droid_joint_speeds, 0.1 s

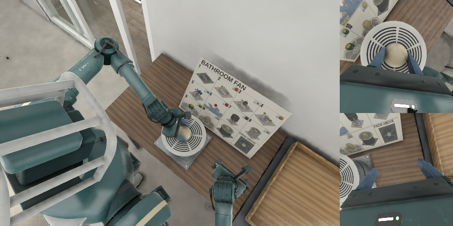R joints -5 60 -7 136 -138 76 37, 390 -296 156, 52 6 -85, 11 -99 0, 110. L joints 78 23 -102 116 -128 58 44, 374 -48 132, 26 -42 -87, -86 -51 -1, 57. Torso joints 459. Base. Camera 155 -243 1051, 24 30 -92, 73 -68 -4

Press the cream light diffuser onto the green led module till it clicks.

[0.01, 0.02, 0.03, 0.04, 0.04, 0.04, 0.02, 0.00, 0.21, 0.01, -0.01, 0.11, 0.16, 0.03, 0.07, 0.57, -0.015, 0.000, 0.000, 0.00]
